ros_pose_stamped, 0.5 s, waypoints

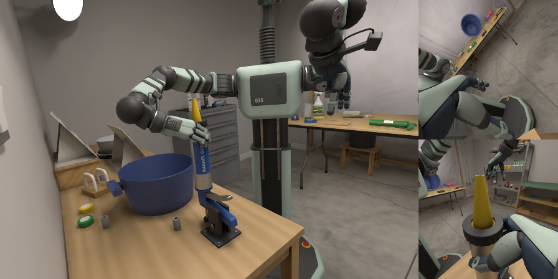R 489 -194 293, -74 21 -64, 27 96 0, 51, tips 12 6 104, 17 69 105, 3 70 105, -11 67 102. L 503 161 359, -1 -1 -100, 87 -49 -1, 81, tips 13 11 103, 20 -89 104, 5 -89 105, -8 -34 56. Base. Camera 1052 17 433, -92 -29 -24, -28 96 -10
right_pose: {position: {x: 0.4894, y: -0.1943, z: 0.2932}, orientation: {x: -0.125, y: -0.898, z: -0.059, w: 0.418}}
right_gripper: {position: 0.0511}
right_thumb: {thumb_x: 0.0117, thumb_y: 0.0062, thumb_z: 0.1043}
right_index: {index_x: 0.0169, index_y: 0.0694, index_z: 0.1054}
right_middle: {middle_x: 0.0035, middle_y: 0.0704, middle_z: 0.1055}
right_ring: {ring_x: -0.0107, ring_y: 0.0671, ring_z: 0.1021}
left_pose: {position: {x: 0.5033, y: 0.1606, z: 0.3593}, orientation: {x: 0.863, y: 0.506, z: -0.007, w: 0.001}}
left_gripper: {position: 0.0806}
left_thumb: {thumb_x: 0.0126, thumb_y: 0.0106, thumb_z: 0.1032}
left_index: {index_x: 0.0197, index_y: -0.0889, index_z: 0.1043}
left_middle: {middle_x: 0.0055, middle_y: -0.0895, middle_z: 0.1053}
left_ring: {ring_x: -0.0084, ring_y: -0.0335, ring_z: 0.0559}
base: {forward: 0.0000, left: 0.0000, turn_left: 0.000}

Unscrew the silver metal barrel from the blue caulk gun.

right_pose: {position: {x: 0.4862, y: -0.1970, z: 0.2925}, orientation: {x: -0.475, y: -0.771, z: -0.219, w: 0.365}}
right_gripper: {position: 0.0793}
right_thumb: {thumb_x: 0.0129, thumb_y: -0.0068, thumb_z: 0.1044}
right_index: {index_x: 0.0171, index_y: 0.0848, index_z: 0.1050}
right_middle: {middle_x: 0.0033, middle_y: 0.0846, middle_z: 0.1050}
right_ring: {ring_x: -0.0101, ring_y: 0.0858, ring_z: 0.1012}
left_pose: {position: {x: 0.5021, y: 0.1589, z: 0.3600}, orientation: {x: 0.863, y: 0.506, z: -0.007, w: 0.001}}
left_thumb: {thumb_x: 0.0126, thumb_y: 0.0103, thumb_z: 0.1033}
left_index: {index_x: 0.0197, index_y: -0.0890, index_z: 0.1043}
left_middle: {middle_x: 0.0056, middle_y: -0.0895, middle_z: 0.1053}
left_ring: {ring_x: -0.0083, ring_y: -0.0334, ring_z: 0.0564}
base: {forward: -0.0001, left: -0.0001, turn_left: 0.000}
